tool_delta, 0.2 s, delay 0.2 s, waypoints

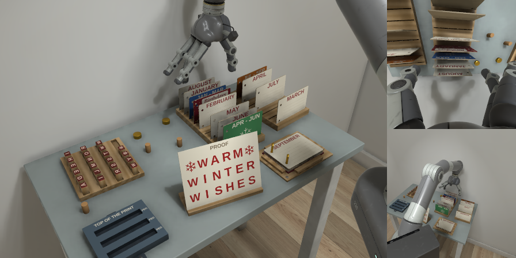R 36 533 1000, -6 100 -5, -84 -8 -53, 147, tips 0 -86 176, 30 123 158, 0 83 178, -30 125 157. Base. Camera 692, -1 60 80, 100 2 0

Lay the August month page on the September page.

R450510520499499500499t500500500i500502499m500500500r500499500 B500500499
